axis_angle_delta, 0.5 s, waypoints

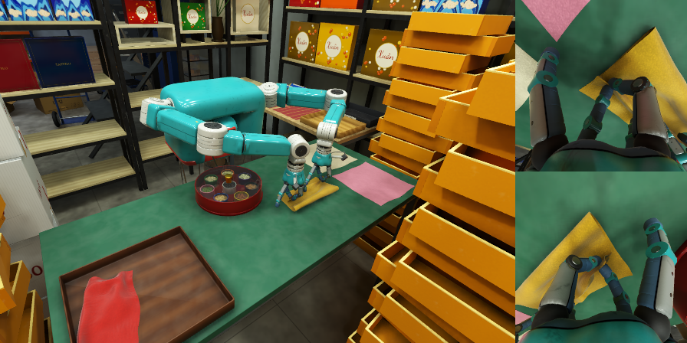R 505 58 24, 1 0 -100, -100 -9 -1, 0, tips 0 -9 122, 76 0 121, 0 3 118, -76 0 121. L 461 253 21, 0 1 -100, 100 7 0, 0, tips 0 22 122, 75 0 122, 0 13 118, -83 0 119. Base. Camera 1097 -560 648, -68 52 -52, 59 81 4

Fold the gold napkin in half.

right position: 0.0 -0.1 -0.1; gripper: 1.6; thumb: 0.0 -0.3 0.1; index: 0.0 0.0 0.0; middle: 0.0 1.6 0.7; ring: 0.0 0.0 0.0
left position: -0.1 0.0 0.0; thumb: 0.0 -2.4 -1.3; index: 0.1 0.0 0.0; middle: 0.0 2.7 -2.9; ring: -0.1 0.0 0.0
base: 0.0 0.0 0.0
